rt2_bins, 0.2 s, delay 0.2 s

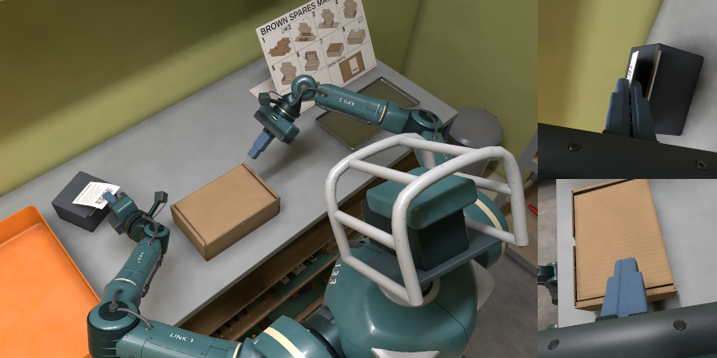R 552 -112 168, 3 76 -65, 100 -3 1, 0. L 711 228 114, 98 5 -19, -19 -10 -98, 0. Base. Camera -105 413 1131, 46 -41 -79, -65 -76 1

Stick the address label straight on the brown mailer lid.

0 128 128 128 128 128 128 255 103 104 134 128 128 116 255 128 128 128
